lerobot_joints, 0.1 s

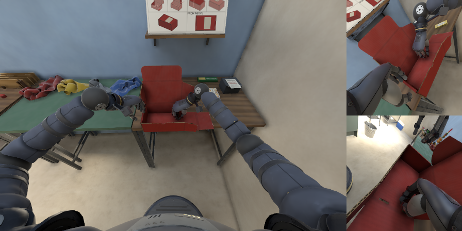R joints 51 13 -42 69 70 -82 -56, 580 -27 886, 1 0 -100, 1 100 0, 0, tips 13 40 122, 20 51 123, 5 52 124, -12 49 121, -27 51 109. L joints 46 53 -42 125 54 -73 28, 500 172 1008, 9 -5 -99, -87 48 -11, 38, tips 15 -20 124, 21 -73 125, 4 -73 125, -13 -74 121, -28 -75 109. Torso joints 716. Base. Head 1 49. Camera 125 1 1426, 66 1 -75, 1 -100 0
{"right_j1.pos": 50.6, "right_j2.pos": 12.9, "right_j3.pos": -41.6, "right_j4.pos": 69.3, "right_j5.pos": 69.7, "right_j6.pos": -82.0, "right_j7.pos": -55.6, "right_grip.pos": 0, "right_thumb_x.pos": 13.4, "right_thumb_y.pos": 40.5, "right_thumb_z.pos": 122.3, "right_index_x.pos": 20.4, "right_index_y.pos": 51.2, "right_index_z.pos": 123.4, "right_middle_x.pos": 4.5, "right_middle_y.pos": 52.0, "right_middle_z.pos": 124.2, "right_ring_x.pos": -11.9, "right_ring_y.pos": 49.3, "right_ring_z.pos": 121.2, "right_little_x.pos": -27.2, "right_little_y.pos": 51.3, "right_little_z.pos": 109.2, "left_j1.pos": 45.7, "left_j2.pos": 53.0, "left_j3.pos": -42.2, "left_j4.pos": 124.8, "left_j5.pos": 53.8, "left_j6.pos": -73.4, "left_j7.pos": 27.8, "left_grip.pos": 40, "left_thumb_x.pos": 15.0, "left_thumb_y.pos": -20.0, "left_thumb_z.pos": 124.4, "left_index_x.pos": 21.4, "left_index_y.pos": -72.6, "left_index_z.pos": 125.3, "left_middle_x.pos": 4.0, "left_middle_y.pos": -73.3, "left_middle_z.pos": 125.1, "left_ring_x.pos": -12.7, "left_ring_y.pos": -73.8, "left_ring_z.pos": 121.2, "left_little_x.pos": -27.6, "left_little_y.pos": -75.4, "left_little_z.pos": 109.5, "t1.pos": 716.4, "forward.pos": 0.0, "left.pos": 0.0, "turn_left.pos": 0.0, "pan.pos": 0.7, "tilt.pos": 48.7}

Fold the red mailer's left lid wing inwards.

{"right_j1.pos": 50.2, "right_j2.pos": 12.6, "right_j3.pos": -41.8, "right_j4.pos": 67.5, "right_j5.pos": 69.6, "right_j6.pos": -81.5, "right_j7.pos": -56.7, "right_grip.pos": 0, "right_thumb_x.pos": 15.8, "right_thumb_y.pos": 48.2, "right_thumb_z.pos": 119.9, "right_index_x.pos": 20.2, "right_index_y.pos": 49.1, "right_index_z.pos": 122.6, "right_middle_x.pos": 4.7, "right_middle_y.pos": 49.3, "right_middle_z.pos": 124.2, "right_ring_x.pos": -11.9, "right_ring_y.pos": 49.1, "right_ring_z.pos": 121.1, "right_little_x.pos": -27.4, "right_little_y.pos": 51.4, "right_little_z.pos": 109.3, "left_j1.pos": 45.9, "left_j2.pos": 52.6, "left_j3.pos": -42.3, "left_j4.pos": 124.2, "left_j5.pos": 53.9, "left_j6.pos": -73.4, "left_j7.pos": 27.5, "left_grip.pos": 40, "left_thumb_x.pos": 14.8, "left_thumb_y.pos": -20.1, "left_thumb_z.pos": 124.4, "left_index_x.pos": 21.7, "left_index_y.pos": -73.0, "left_index_z.pos": 124.6, "left_middle_x.pos": 4.0, "left_middle_y.pos": -73.3, "left_middle_z.pos": 125.2, "left_ring_x.pos": -12.7, "left_ring_y.pos": -73.8, "left_ring_z.pos": 121.2, "left_little_x.pos": -26.9, "left_little_y.pos": -75.2, "left_little_z.pos": 109.5, "t1.pos": 715.7, "forward.pos": 0.0, "left.pos": 0.0, "turn_left.pos": 0.0, "pan.pos": 0.5, "tilt.pos": 48.7}
